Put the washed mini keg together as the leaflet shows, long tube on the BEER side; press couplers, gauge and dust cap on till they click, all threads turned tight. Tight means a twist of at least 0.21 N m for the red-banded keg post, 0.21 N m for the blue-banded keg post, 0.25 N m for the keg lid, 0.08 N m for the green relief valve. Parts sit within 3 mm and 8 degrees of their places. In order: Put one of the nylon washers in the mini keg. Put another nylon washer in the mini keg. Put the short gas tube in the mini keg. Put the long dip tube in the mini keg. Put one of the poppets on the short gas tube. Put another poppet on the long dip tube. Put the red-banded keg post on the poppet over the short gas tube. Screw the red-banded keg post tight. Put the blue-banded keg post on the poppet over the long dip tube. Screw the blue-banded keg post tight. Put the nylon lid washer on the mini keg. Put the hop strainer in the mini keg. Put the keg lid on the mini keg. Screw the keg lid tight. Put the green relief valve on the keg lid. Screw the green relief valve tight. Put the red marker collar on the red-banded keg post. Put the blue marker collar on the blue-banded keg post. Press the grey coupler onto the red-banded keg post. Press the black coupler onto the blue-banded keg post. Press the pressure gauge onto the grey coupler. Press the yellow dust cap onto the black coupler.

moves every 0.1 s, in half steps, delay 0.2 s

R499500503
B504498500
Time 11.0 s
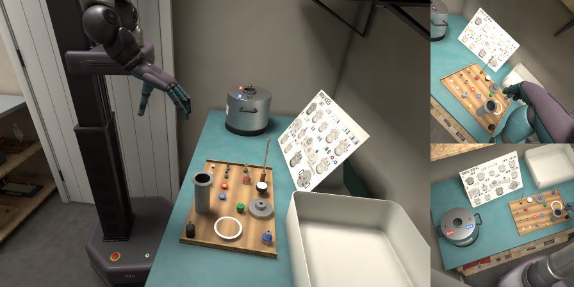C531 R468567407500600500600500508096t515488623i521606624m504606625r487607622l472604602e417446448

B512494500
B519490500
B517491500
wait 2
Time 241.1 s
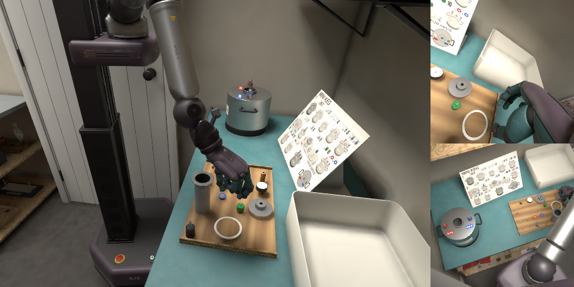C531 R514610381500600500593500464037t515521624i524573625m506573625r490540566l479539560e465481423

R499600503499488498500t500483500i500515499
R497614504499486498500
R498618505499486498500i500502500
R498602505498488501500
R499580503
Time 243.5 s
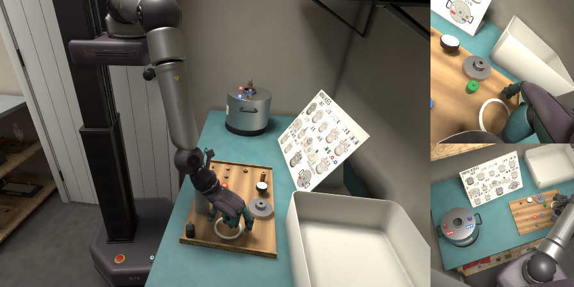C531 R514642381500600500597500475094t515492624i524601625m506601625r490540566l479539560e466511419

hold
hold
Rt500505500i500495500m500495500
hold
Ri500496500m500495500
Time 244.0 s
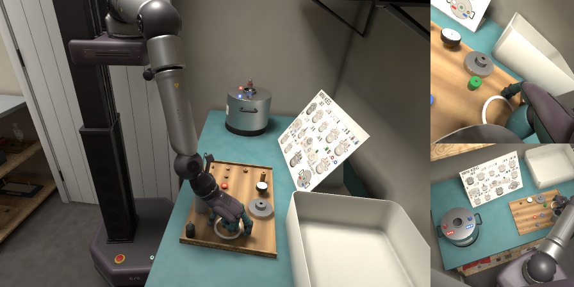C531 R514646381500600500597500475093t515492624i524601626m506601625r490540566l479539560e466515419

Rt500504500i500496500m500495500
Rt500504500i500496500m500495500
Rt500505500i500496500m500495500
Rt500499500i500496500m500499500
Rt500501500i500501500
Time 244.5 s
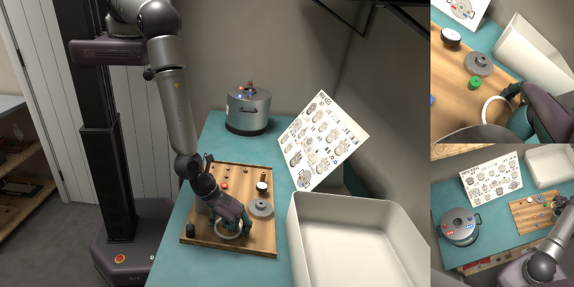C531 R514646381500600500597500475078t515500624i524593626m506593625r490540566l479539560e466515419

Rt500507501i500499500m500497500r500500499l500500499
Rt501512501i500497500m500495500r500500497l501500497
Rt501513501i500494501m500494500
Rr500500497l501501497
Rm500493500r500500497l501500497
Rt500511500i499494500
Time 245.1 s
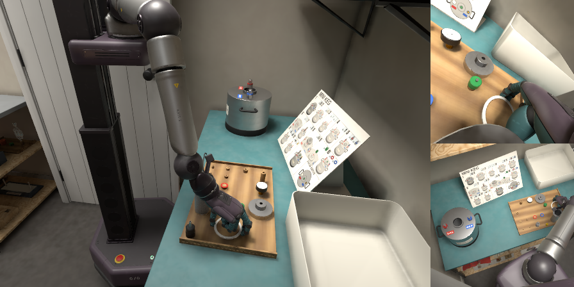C531 R514646381500600500597500475076t515501625i524592626m506592625r490540563l479539557e466515419

Rr500501497l500500498
hold
Rt500512501i499495500r500501497l500501498
R498490501
R498478501
R505464506500498500500r500501499l500501499
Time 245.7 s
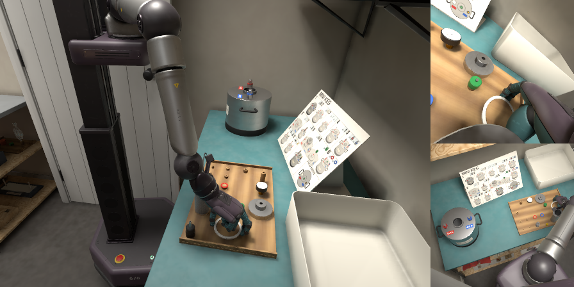C531 R514646381500600500597500475076t515501624i524591626m506591625r490541559l479539554e466515419

R517450516500496500500
R530440539500492500500
R540430567500488500500r500501499l500501499
R544426594500486500500e517416516
R544424612500484500500
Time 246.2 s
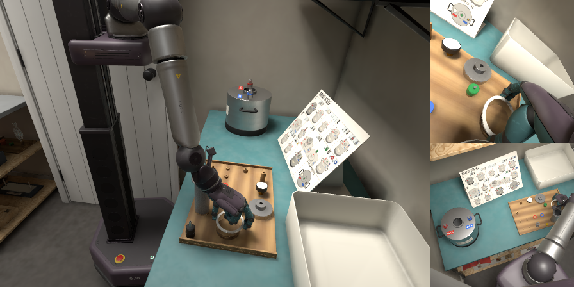C531 R516639383500600500597500476076t515501625i524591625m506591625r490542557l478541552e468509420

R540428623500482500500
R536432627500482500500
R536436632502482499500
R532440634503484501500
R532442634503482501500
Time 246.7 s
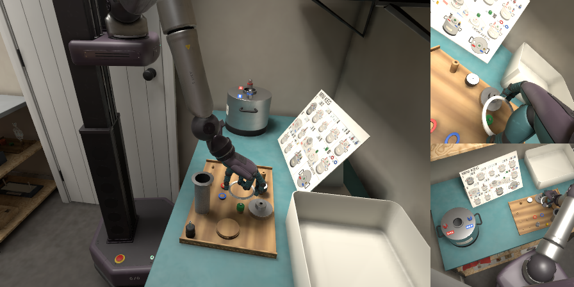C531 R525625404500600499599499487076t515501625i524591625m506591625r490542556l478542551e472492424

R528444635500482500500
R528444635500482500500
R528446638500484500500
R528448638500484500500
R526450639500484500500
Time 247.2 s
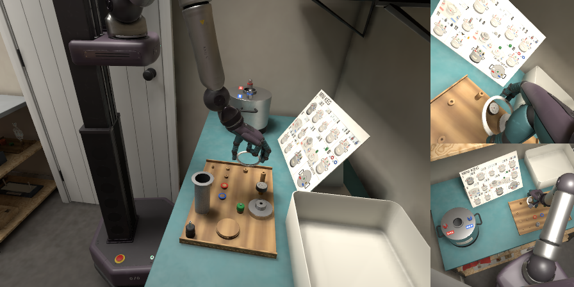C531 R532614430500600500600500499076t515501625i524591625m506591625r490542556l478542551e481478437

R523452638500482500500t499512500i500495500r499501499
R523454638500482500500
R524454640500482500500
R524456640500482500500
R522456641503482501500
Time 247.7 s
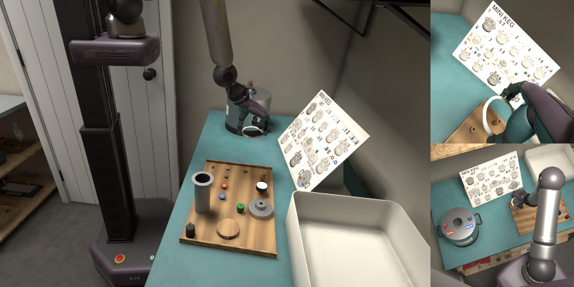C531 R537604457500600500599500510075t514501624i524591625m506591625r490543556l478542551e489467455

R520458641503482501500
R519460640500484500500
R520462641500484500500
R519464642500484500500
R519466642500482500500
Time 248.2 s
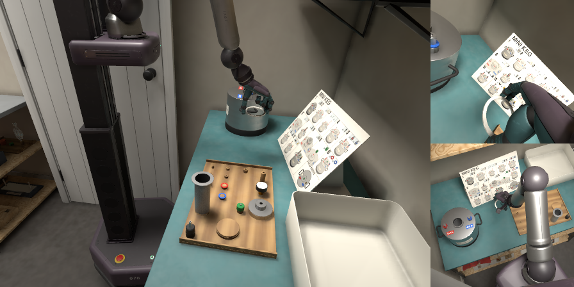C531 R542596485500600500597500522075t514501624i524591625m506592625r490543556l478542551e492459474

R517468643500482500500
R515470644500482500500
R513474645502482499500t501512501
R510478644502484499500
R509484645500484500500
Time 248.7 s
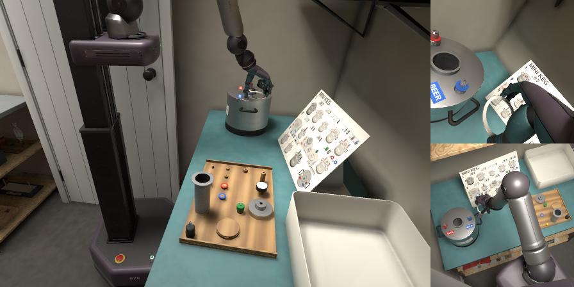C531 R546589513500600500594500534075t514501624i524591625m506592625r490543556l478542551e491455493

R506490644500484500500
R499506639500482500500
R489524628502484499500
R483540602502486499500
R481548565502490499500
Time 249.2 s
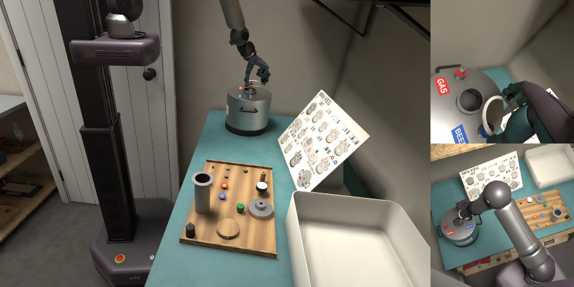C531 R548587542500600500590500544076t515501624i524591625m506591625r490543556l478542551e490455511

R486542531
R491528509
hold
hold
hold
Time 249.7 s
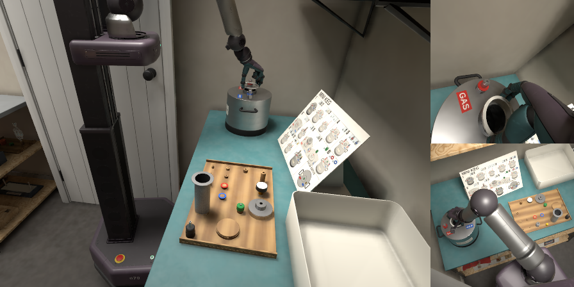C531 R545595556500600500586500550076t515501624i524591625m506591625r490543556l478542551e492462522

hold
hold
R498498496
R497498495
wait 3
R498500496497500499500
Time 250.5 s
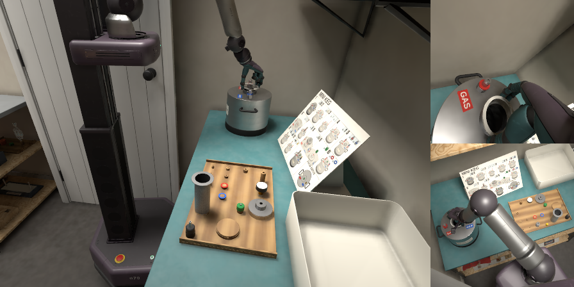C531 R545595556500600501586500550076t515501624i524591625m506591625r490543556l478542551e492463522

R496504497495500498500t502512501i499495501
R496506500494500496500
R496508500494500496500
R497508499
R498508496
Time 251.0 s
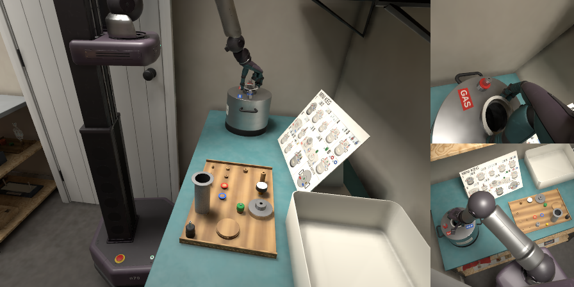C531 R545596556501600498586500550076t516501625i524591626m506591625r490543556l478542551e491463525

R498508496
R499508498t499512500
R497508499
R499508498
R499508498
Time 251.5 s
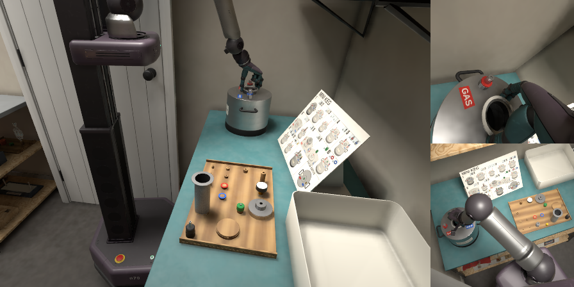C531 R545598556502600497586500550076t516501625i524591626m506592625r490543556l478542551e491465527

hold
hold
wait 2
R496504497
R496508497t500509500i500496500m500495499
R496508497t500503500i500499500m500498500
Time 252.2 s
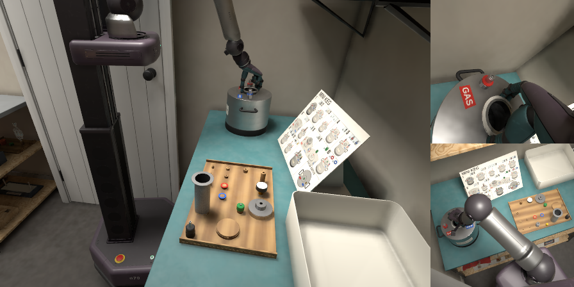C531 R545600556502600497586500550076t515501624i524591626m506592625r490543556l478542551e491466528

Rt500499500i500501500m500501500
Rt500497500i500504500m500503500
Rt500496500i500505500m500505500
hold
R499500498
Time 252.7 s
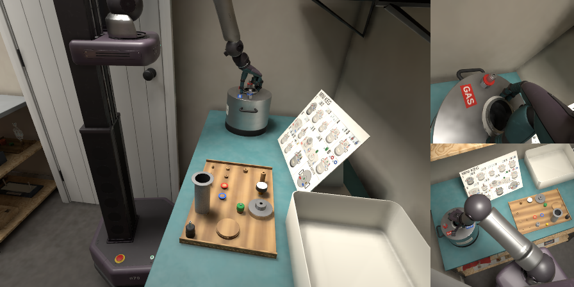C531 R545601556502600497586500550079t515499624i524593626m506593625r490543556l478542551e492467528

Rm500503500
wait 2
R496474491500502500500t500506501i500499500m500498500r501497510l501497508
R491450478500508500500t500520501i499492501m500490500r500497509l501498507
R482432444500514500500t501535499i499484501m500482499r500499504l501499504
R469434410500520500500t502541494i499479500m500479498r500500497l501501498
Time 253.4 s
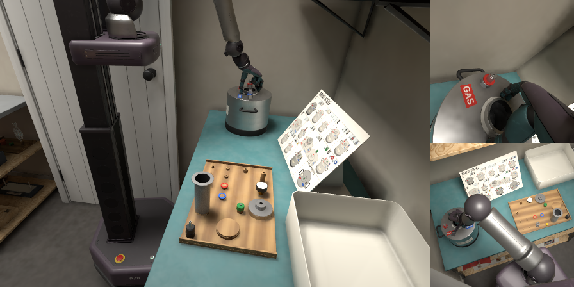C531 R545600556502600497587500550085t515497624i524596626m506597625r490542557l478541552e492467528

R460448382501524502500t500486499i501505499m500506500r500500502l500500502
R455464366503526501500i501512499r500500502l500499503
R452478361503526501500r500500502e492462442
R451486359500526500500m500505500r500500502e496472442
R451492359500526500500e500480440
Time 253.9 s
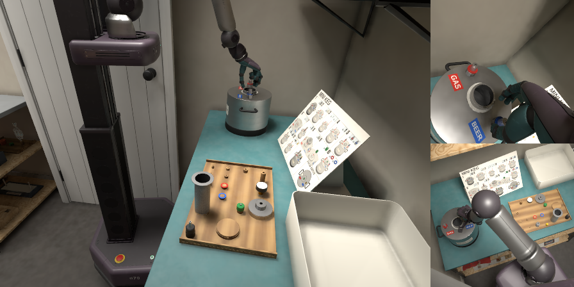C531 R540589539501600497592500539062t515512625i524589626m506588625r490540564l479539558e486454520

R451498359500526500500e505488433
R452502356501526502500e509494427
R452506356501526502500
R452508356501526502500
R451510359500524500500
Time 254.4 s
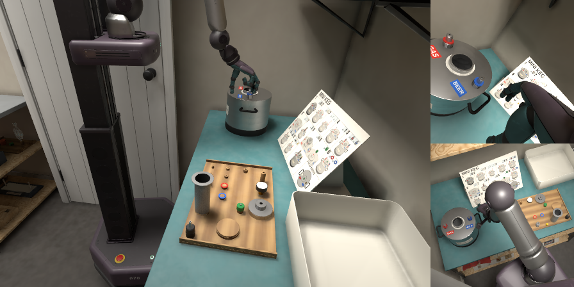C531 R531588512501600498598499521078t515500624i524593626m506593625r490540566l479539559e486450508

R451512359500526500500
R451514359502526499500
R452516361502526499500
R451518359502526499500
R451520359500526500500
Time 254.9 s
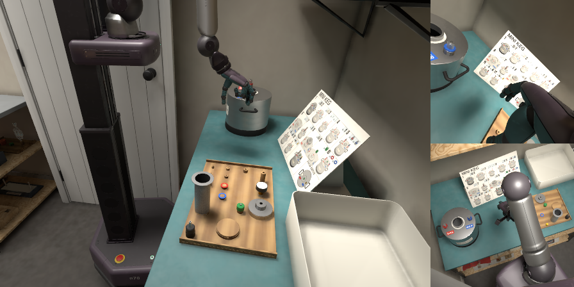C531 R522590484500600498600500504078t515500624i524593626m506593625r490540566l479539559e489451491

R452520361500526500500
R452522361500526500500
R452522361500526500500
R452524361500526500500
R452526361500526500500e482534413
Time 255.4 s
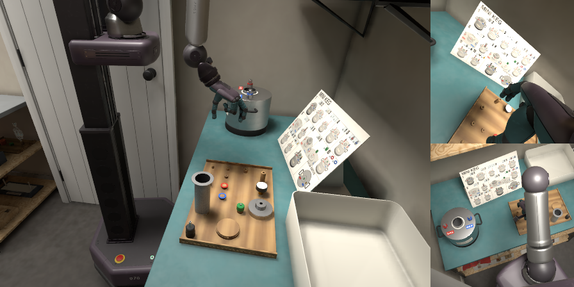C531 R513594456500600499599499486078t515500624i524593626m506593625r490540566l479539559e488456471

R453528363502526499500e478536415
R451530364502526499500
R451532364500526500500
R452534365500526500500
R455536371500524500500
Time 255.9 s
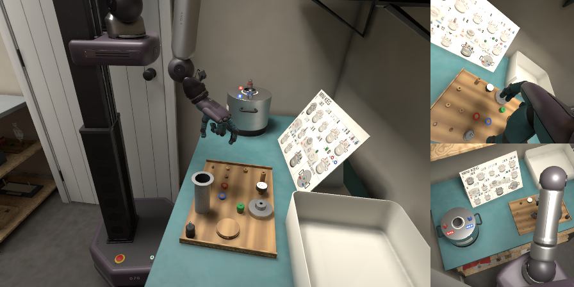C531 R504599428500600500595500469078t515500624i524593626m506593625r490540566l479539559e484463453

R457540381500522500500
R467542409500518500500
R478540442500514500500
R489528472
hold
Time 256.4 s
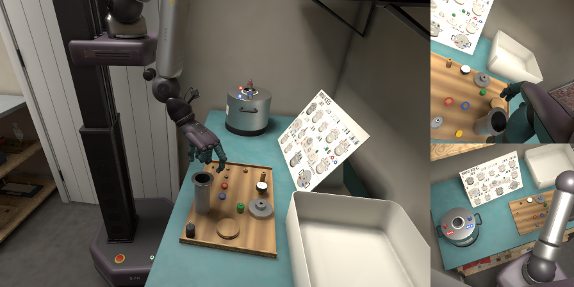C531 R495607403500600500589500454078t515500624i524593626m506593625r490540566l479539559e478472438

hold
hold
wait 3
R497498504
R498498505
hold
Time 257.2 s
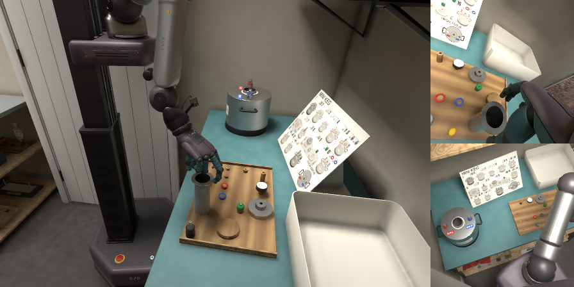C531 R494611399500600500587500451078t515500624i524593626m506593625r490540566l479539559e478476436

hold
hold
R499516503
R499532503
R499548503
R498552501
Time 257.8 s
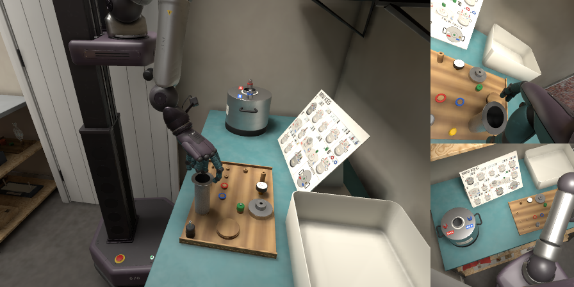C531 R494611400500600500587500451078t515500624i524593626m506593625r490540566l479539559e478476436

R496548502
R496538502
R498524501
hold
hold
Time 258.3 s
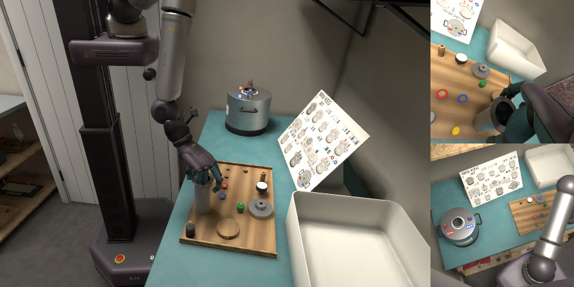C531 R494621400500600500587500451078t515500624i524593626m506593625r490540566l479539559e480485433

Rt500506500i500496500m500495500
hold
Rt500506500i500496500m500495500
Rt500506500i500496500m500495500
Rt500505500i500496500m500495500
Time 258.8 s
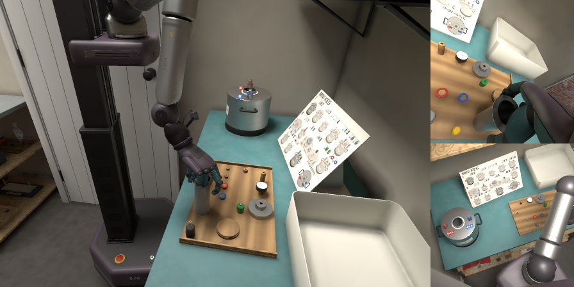C531 R494622400500600500587500451071t515504624i524590626m506590625r490540566l479539559e481487433

Rt500505500i500496500m500495500
Rt500505500i500496500m500495500
Rt500504500i500496500m500495500
Rt500504500i500496500m500495500
Rt500504500i500495500m500495500
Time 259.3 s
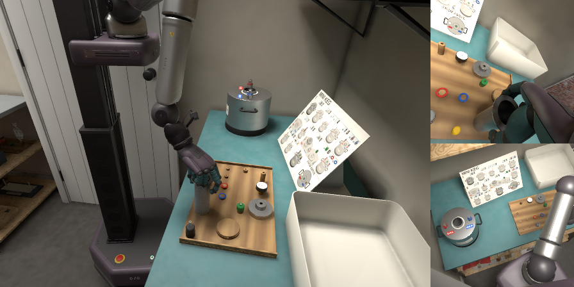C531 R494622400500600500587500451057t515511624i524584626m506582625r490540566l479539559e481487433

Rt500504500i500495500m500495500
Rt500504500i500495500m500495500
Rt500499500i500494500m500501500
Rt500503500i500498500m500499500
Rt500510499i499497499m500496499r500500498l500501498
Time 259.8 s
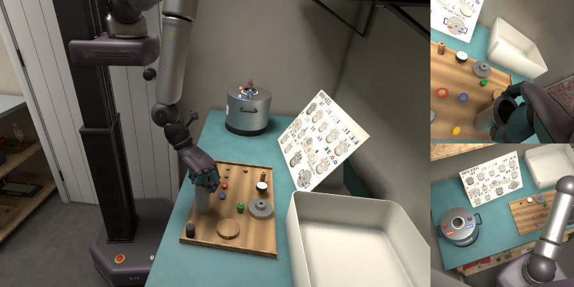C531 R494622400500600500587500451046t515516624i524577626m506576625r490540566l479539559e481487433

Rt501518497i499494499m500492498r500500497l501500497
Rt501517497i499493499m500492498l501501497
Rt501516498i499491499m500490498r500500497l501501497
Rr500500497
Rl500500498
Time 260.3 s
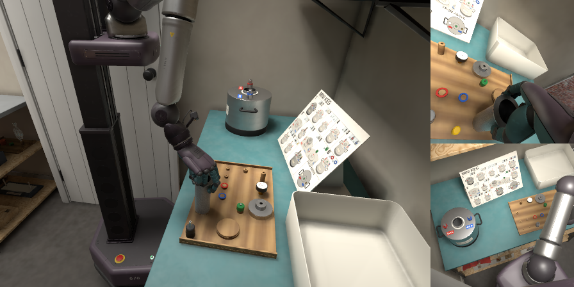C531 R494622400500600500587500451042t515519624i524576625m506576625r490540563l479540556e481487433

Rt501516497r500500497l500500498
hold
Rr500501497l500501498
R497492504
R497478504
R501460511499496498500r500501499l500501499
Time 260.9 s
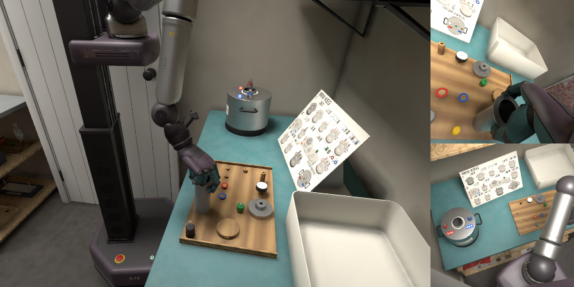C531 R494622400500600500587500451042t515519624i524576625m506575625r490541558l479541553e481487433

R505444524499488498500
R515432548500480500500
R524424575500472500500r499501499l500500499
R531422599500468500500
R536422614500466500500
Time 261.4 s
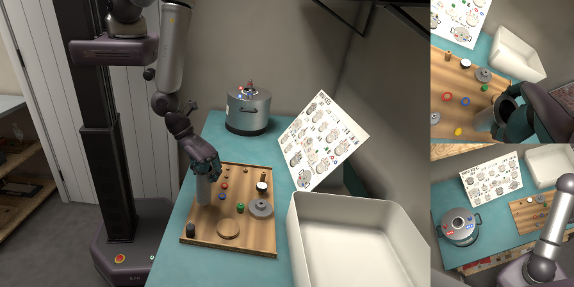C531 R496613404500600500590500457042t515519624i524576625m506575625r490542557l478542551e480480435

R537426620500464500500
R537430622500464500500
R537434625500464500500
R537438626502464499500e501434580
R538440628502464499500e497438580
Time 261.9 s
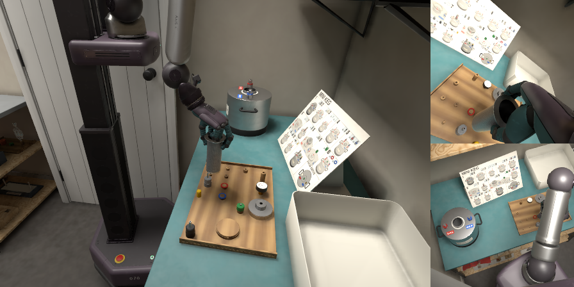C531 R503599426500600499598500479042t515519624i524576625m506575625r490542556l478542551e482464448

R538440628502464499500
R538442628500464500500
R537444626500464500500
R540446627500464500500
R540448627500464500500
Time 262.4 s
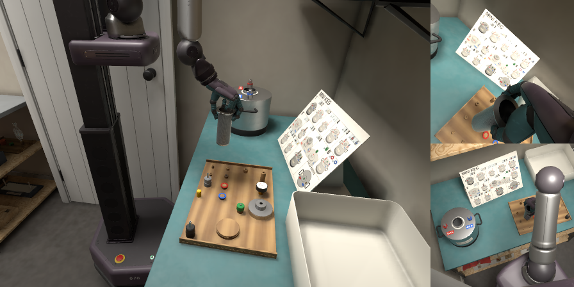C531 R511587451501600499600499504042t515519624i524576625m506575625r490542556l478542551e481451464

R541448629501464502500
R539450630503464501500
R539450630502464499500
R539452630502464499500
R541454629500464500500
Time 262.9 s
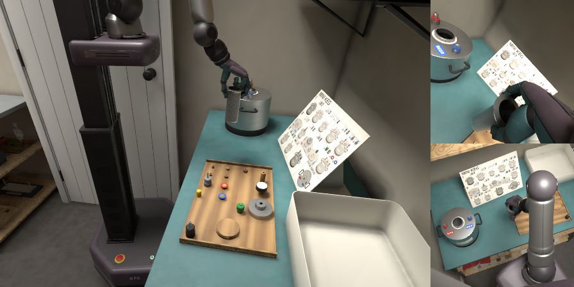C531 R519577477500600500596500528042t515519624i524576625m506575625r490542556l478542551e475441477

R542456631500464500500
R542458631500464500500
R542460631502464499500
R542462631502464499500e504498522
R542464631502464499500
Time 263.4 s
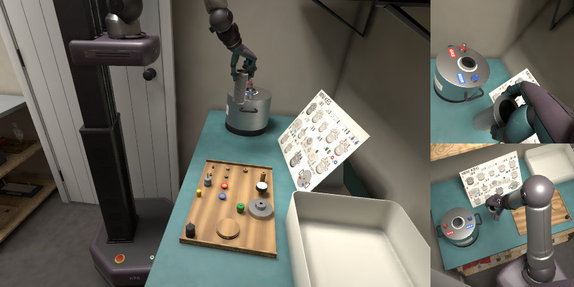C531 R528568503500600500586500551042t515519624i524576625m506575625r490542556l478542551e470436485

R541468634500464500500
R541472634500464500500
R542478635500464500500
R542486635502464499500
R541502629502464499500
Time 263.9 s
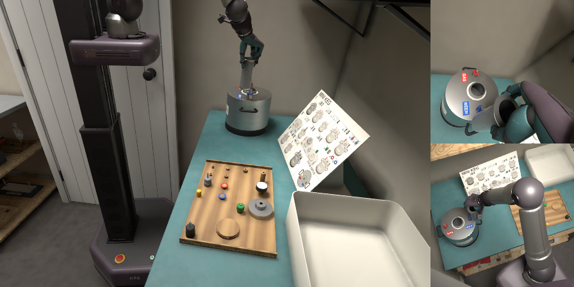C531 R537562530500600500571500571042t515519624i524576625m506575625r490542556l478542551e472437492

R538520619502466499500
R528538593500472500500
R517548558500480500500
R507542528501488497500
R502526508501494497500
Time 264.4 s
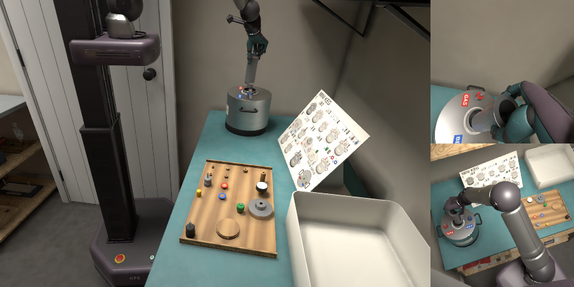C531 R544565554500600500553500585042t515519624i524576625m506575625r490542556l478542551e480444507

hold
hold
hold
hold
hold
hold
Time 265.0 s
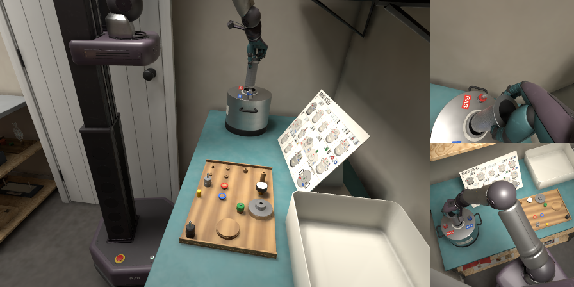C531 R545570556500600500549500587042t515519624i524576625m506575625r490542556l478542551e485449508

R497498495
R496498493t500516497i500492499m500490497r500501500
hold
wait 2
R496512495501500497500e514510478
R494528496501500493500e526522458
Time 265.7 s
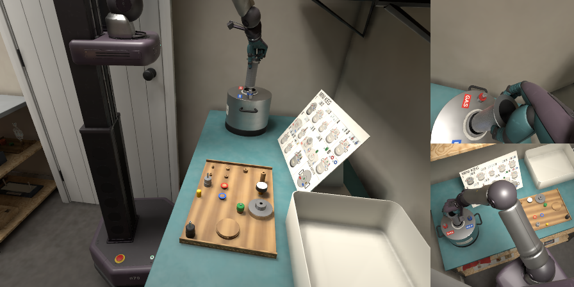C531 R545570556500600500549500587042t515519624i525576625m506575625r490543556l478542551e485448507

R493554495
R496572495
R496586497
R497588499
R497578499502500499500
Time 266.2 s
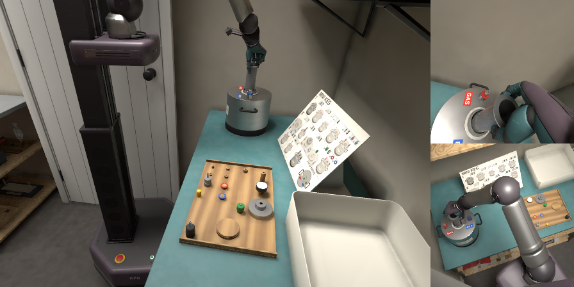C531 R545577555503600500549498587042t515519624i525576625m506575625r490543556l478542551e490453501

R496566497
R498550496
R496540497e528566439
R499528498e519556448
R497520499t501512498i499494499m500492497e514544455
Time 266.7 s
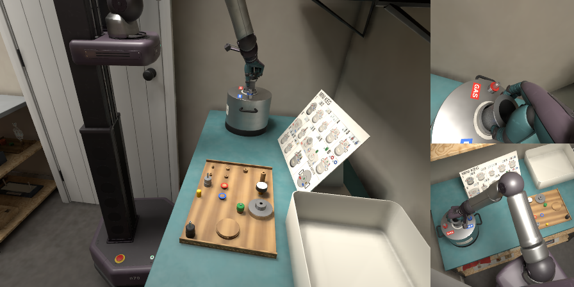C531 R545592555503600501549498587042t515519624i525576625m506575625r490543556l478542551e501469489

Rt500504500i500498500m500497500
R497504499t500499500i500501500m500501500
Rt500497500i500504500m500503500
Rt500496500i500505500m500505500
Rt500483500i499517500m500518500r500498503l500499504
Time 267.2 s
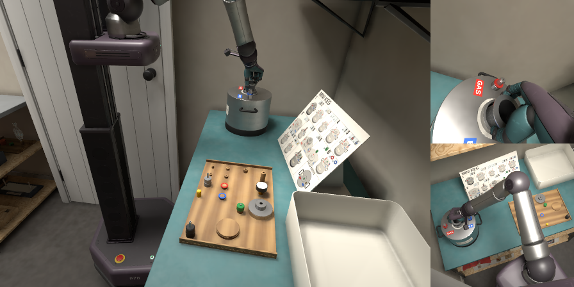C531 R545597555503600501549498587044t515517624i525576625m507576626r490543556l478542551e503477481

Rt500481500i499517500r500499503l500499503
Rt500484500i499511500m500515499r500498507l501498506
Rt500495500i500502500m500504499r500500504l501499502
Rt500502500i500499500m500500499r500500504l501498503
Rm500498500r500500502l501499503
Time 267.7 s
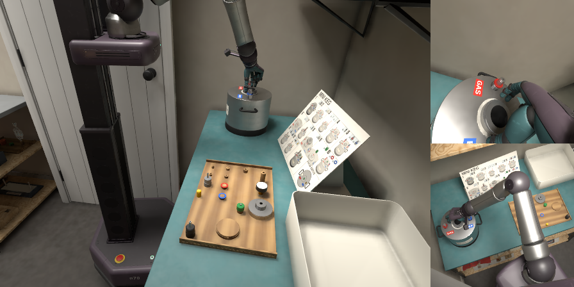C531 R545597555504600501549497587082t515498624i524595625m507595626r490541560l478540554e503477481

Rr500500502
Rr500500502
Rm500499500
Rr500499501
hold
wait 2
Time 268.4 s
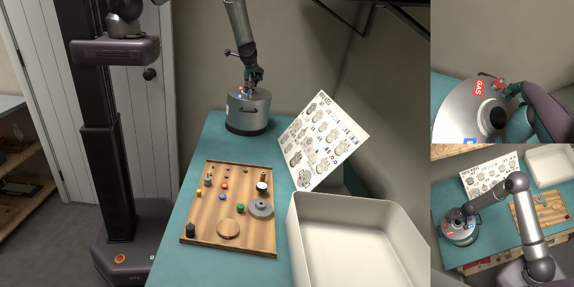C531 R545597555504600501549497587079t515500624i524594625m507594625r490540566l479539559e503477481

Rl500501501
R496500500
hold
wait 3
R488514499498492501500e497470575
R495506498498484501500e485442643
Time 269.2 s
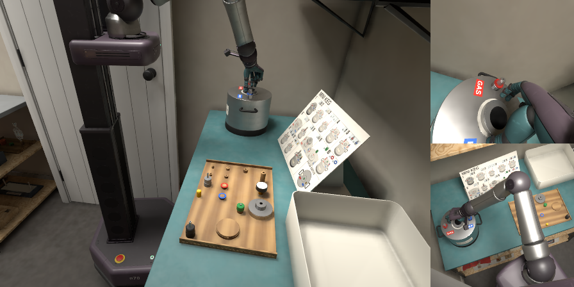C531 R545597555504600501549497587079t515500624i524594625m507594625r490540566l479539560e503478480

R500500500500474500500e480440659
R505490502500466500500
R502494499500458500500
R498500496499454503500
R499502494499452503500
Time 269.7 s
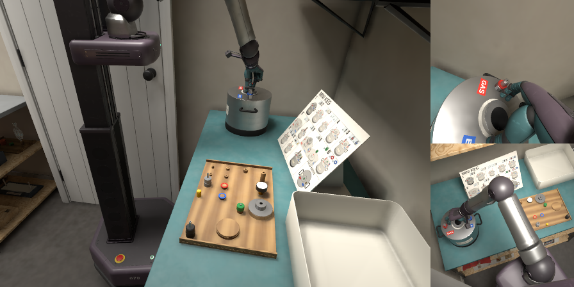C531 R545598556503600501536498593079t515500624i524594625m507594625r490540566l479539560e501470500

R498502496497452504500
R499504498497452504500
R499502498497452504500
R498504496499454503500
R498502496499458503500
